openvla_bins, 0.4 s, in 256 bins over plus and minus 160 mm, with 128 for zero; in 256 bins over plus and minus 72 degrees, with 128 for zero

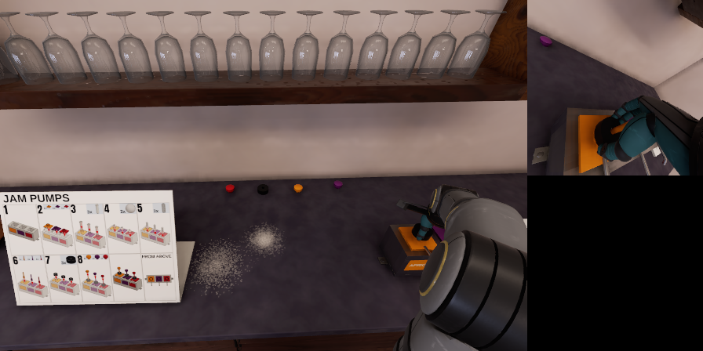R 425 148 648, -1 78 62, 69 -45 57, 38, tips 12 14 104, 18 65 105, 3 64 105. Base. Camera 662, 0 -78 -63

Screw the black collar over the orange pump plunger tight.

130 127 128 128 186 174 72 129 128 128 128 128 128 128 126 128 128 128 128
